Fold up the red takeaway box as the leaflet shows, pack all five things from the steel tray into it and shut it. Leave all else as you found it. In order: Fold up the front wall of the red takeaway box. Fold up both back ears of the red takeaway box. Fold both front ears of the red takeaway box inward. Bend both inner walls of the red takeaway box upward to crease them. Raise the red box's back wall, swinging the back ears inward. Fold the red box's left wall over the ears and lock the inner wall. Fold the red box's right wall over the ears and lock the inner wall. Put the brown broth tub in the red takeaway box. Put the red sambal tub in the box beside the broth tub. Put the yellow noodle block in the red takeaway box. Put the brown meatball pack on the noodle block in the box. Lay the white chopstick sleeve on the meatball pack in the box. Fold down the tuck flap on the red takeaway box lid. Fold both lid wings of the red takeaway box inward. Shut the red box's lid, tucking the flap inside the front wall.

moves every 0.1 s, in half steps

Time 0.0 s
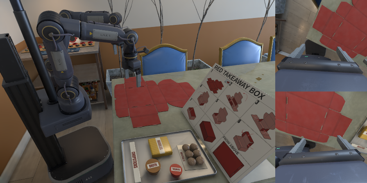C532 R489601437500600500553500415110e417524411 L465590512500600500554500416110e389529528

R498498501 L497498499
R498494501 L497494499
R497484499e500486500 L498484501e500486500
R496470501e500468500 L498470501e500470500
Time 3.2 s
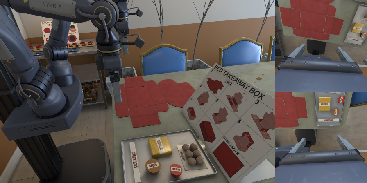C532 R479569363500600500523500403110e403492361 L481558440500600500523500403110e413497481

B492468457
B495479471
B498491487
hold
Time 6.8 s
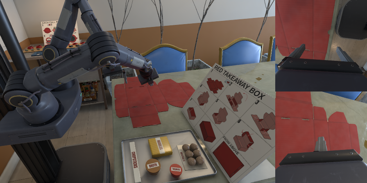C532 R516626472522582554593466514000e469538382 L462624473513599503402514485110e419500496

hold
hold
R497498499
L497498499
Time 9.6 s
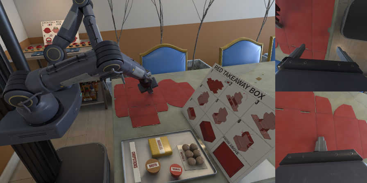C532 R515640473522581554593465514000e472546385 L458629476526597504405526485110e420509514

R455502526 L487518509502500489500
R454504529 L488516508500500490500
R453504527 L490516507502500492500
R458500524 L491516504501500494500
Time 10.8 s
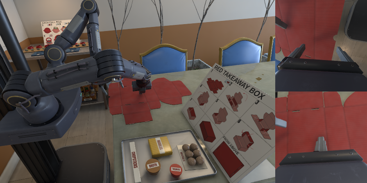C532 R498640471492584554599499515000e474551378 L455638478534594505407534486110e428518518

R497512499 L498510501
R499512498 L500508500
R499512498 L499506498
hold
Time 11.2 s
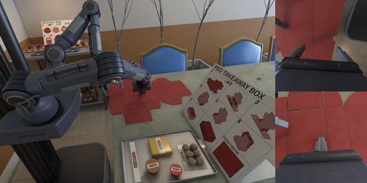C532 R498640471491583555599500516000e474553377 L455640478534594505407534486110e430520518

hold
hold
L510502508
L521502513500498500500
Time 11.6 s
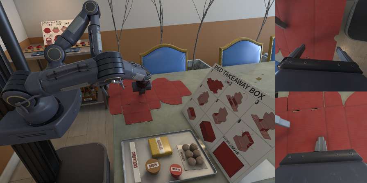C532 R498640471491583555599500516000e474553377 L457640479534594505407534486110e430520518

L516490509
L507474503
L510460500
L516456501
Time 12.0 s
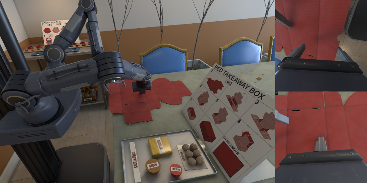C532 R498640471492583555599500515000e474553377 L459635480533594505407533485110e426515517

L524454503501500502500
L533456506499498506500
L545458506497498509500
L557464505496500512500
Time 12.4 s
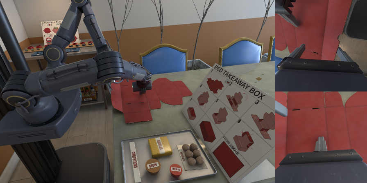C532 R499640471493583555599499515000e474553377 L464627481527596505405527484110e419508514

L565476506497500517500
L568486507496500519500
L566502508495500521500
L562514509495498518500
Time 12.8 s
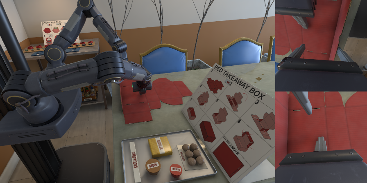C532 R499640471492583555599499515000e474553377 L477625483511599502402512484110e424514518

L557524509497498514500
L551532507498500508500
L539542505
L529548504e533544502
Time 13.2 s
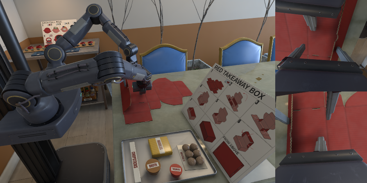C532 R499640471492583555599499515000e474553377 L488631484503600500401503484110e434525518

L519550504
L515556504
L512552504
L507544503
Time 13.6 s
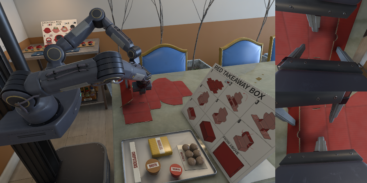C532 R499640471493583555599499515000e474553377 L491635485498600499401498485110e438530519

hold
R493512497497500502500
hold
hold
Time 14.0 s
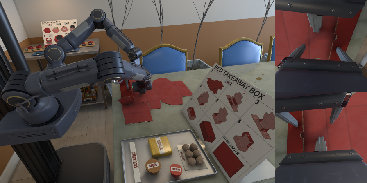C532 R499640471492583555599499515000e474553377 L492637485499600499401499484109e439532519

hold
L496526501
L496530501
L496530501
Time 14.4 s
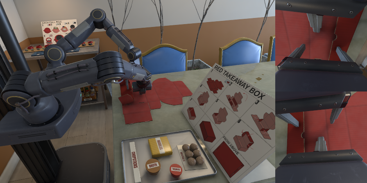C532 R499640471492583555599499515000e474553377 L492637485500600499401500484109e439531519

L496530501
hold
hold
L493500500
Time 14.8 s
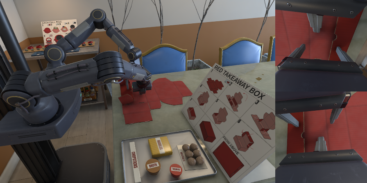C532 R499640471492583555599499515000e474553377 L492637485500600499401500484109e439532519

L484470499
L472452498
L458448495
L443454491
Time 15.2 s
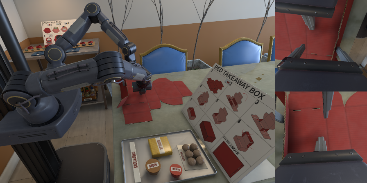C532 R499640471492583555599499515000e474553377 L486629484503600500401503484110e432523519

R493506497497500502540 L439460489
R497474492495506503540 L453448491
R503444486493514505540 L474438501500494500460
R514450474491530508540 L502458528498470501460
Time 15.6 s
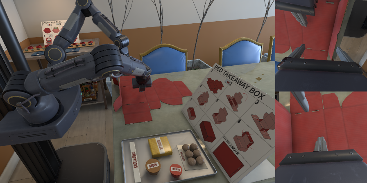C532 R499633469494585552600503507007e472547377 L477617484504600500402504479110e422513518

R522480461486546515540 L526488552495446503460e499508516
R526500456482552517531 L538506566496434505500e511520519
R527500458483552514500 L537506569496432505500
R524500454483554514500e485470517 L537504564495432503460
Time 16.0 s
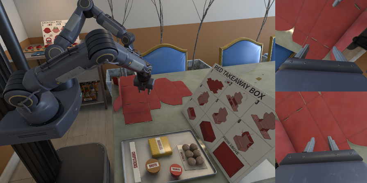C532 R505632459502591542594513468045e468536380 L485617498501600498424499435076e422515522

R523498453482554517500 L537508564497432502462
R523500453482554517500 L541516559497432502500
R524500454482554517500 L542524554497430502500
R523498453484554516500 L541534549495432503500
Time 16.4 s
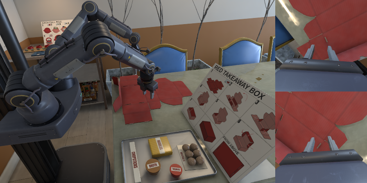C532 R511632449505596528570517431045e465531384 L494621511500600495467495406045e426521523

R523498453483552514500 L543542541495432503500
R521498452481552515500 L543550538497432502500
R519500453482554517500 L541548532497438502500
R520498455484554516500 L524528517498462501500
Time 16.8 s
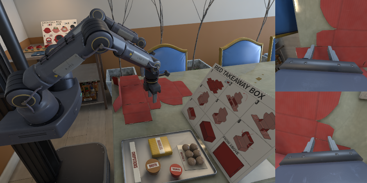C532 R516632439502599514535512407045e464530389 L503632519501600492514492401045e435531523

R518498459485548513500 L505508504500488500500
R508498473490530510500
R502500489 L497498499
hold
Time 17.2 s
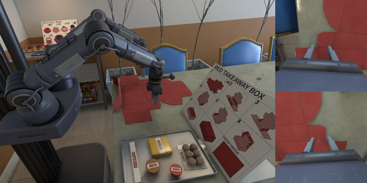C532 R518632435498600508516508402045e464531392 L503632519501600492516492402045e436532523

hold
hold
R499530496500502500500 L507528495500502500500
R499558496500504500500 L514554493500504500500
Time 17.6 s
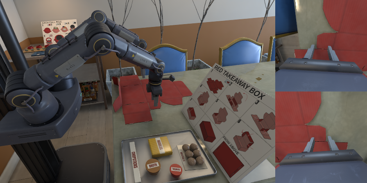C532 R518636434498600508515508402045e465533392 L504636519501600492515492402045e437534523

R501554497 L510552493
R498528501 L504526495
R496510508 L498510489
R495504513 L499502484
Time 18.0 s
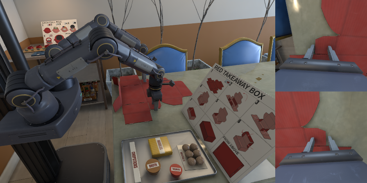C532 R518642435499600507515507401047e467537394 L505642518501600492514492401046e440539523

R493504515 L500502486
R495502511503500501500 L502500492
R494496509 L501492494
R494486509 L501482494
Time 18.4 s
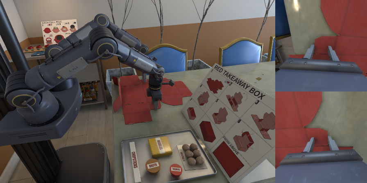C532 R518641436499600507514507401047e467537395 L506641517501600493515493401046e441538522

R494476509 L499474491
R494472509 L497472488
R496470512 L500472486
R496470515 L501472484
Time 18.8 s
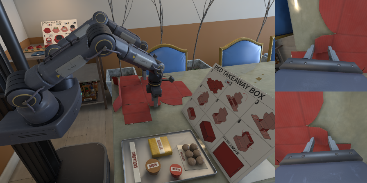C532 R518636437499600507514507401047e465534395 L506636516501600493515493401046e439535521

R494474516 L502474482e496492501
R496480515 L500480483
R497502502510500500500 L498502497492500498500
R499526488516500501500 L496526512483502497500
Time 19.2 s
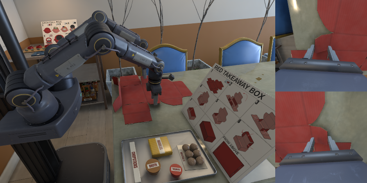C532 R518635437498599511514511402046e465532394 L506634516501599489514489402046e438534522

R500536486518500502500 L497538514481500496500
R498532489518500502500 L497534509483500497500
R497516499511500502500 L498516497489500498500
R497500509506498501500 L498500487
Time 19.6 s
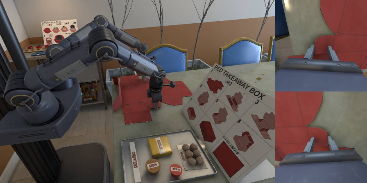C532 R518640436497598520514520403046e468536387 L506640517503598479514479403046e437541528

R496480515 L500480483497500499500
R495464521506500501500 L501462477494500499500
R493454529508500502500 L502456467492500498500
R492454537511500502500 L503458459490502500500
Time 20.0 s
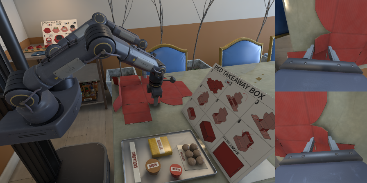C532 R517633439496597523514523404047e467533387 L506632514504597476514476404046e436537527

R490460546516500501500 L504462453487502499500
R491466543516500501500 L506466455486500497500
R490472546516500501500 L506470452483500497500
R489480548514500503500 L504478449484500499500
